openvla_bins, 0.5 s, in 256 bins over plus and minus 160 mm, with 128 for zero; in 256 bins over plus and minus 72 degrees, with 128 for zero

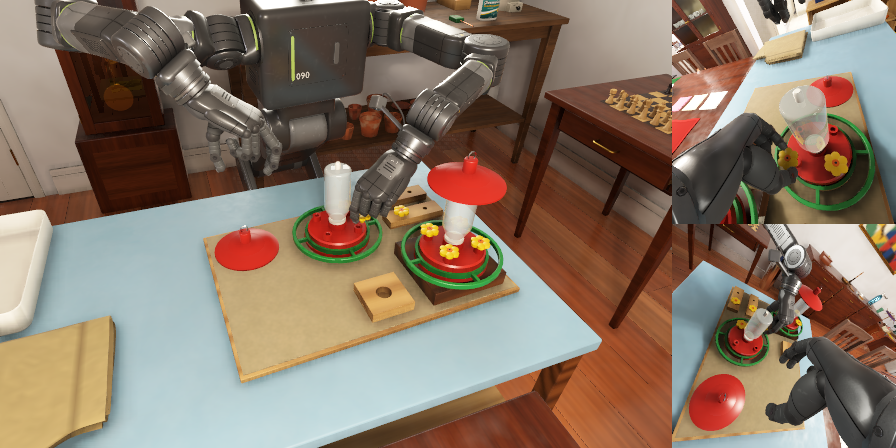R -150 -98 738, -1 80 60, 100 1 1, 62, tips 15 8 124, 24 85 126, 7 85 126, -10 40 66, -22 39 59. L 52 -22 872, -21 66 72, 63 -48 61, 16, tips 15 -25 124, 15 -67 125, 6 -45 62, -10 -42 56, -22 -42 51. Base. Camera 1405, 1 -79 -61

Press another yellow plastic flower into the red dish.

128 128 128 128 128 128 166 128 128 128 128 128 128 128 128 128 128 128 128 128 128 128 124 133 133 128 131 131 2 128 128 128 128 128 128 128 128 128 128 128 128 128 128 128 128 128 128
